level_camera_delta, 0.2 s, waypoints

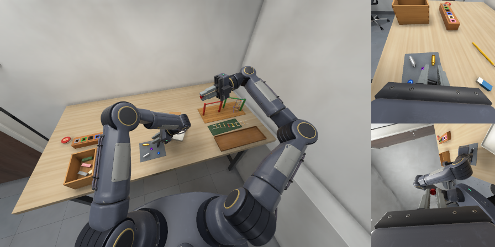R 78 338 455, -90 21 -39, 26 96 -9, 15. L -189 620 407, -78 61 -8, -10 1 99, 21. Camera 675, 0 76 65, 100 0 0

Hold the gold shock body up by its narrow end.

R500501499500500500485 L490513499
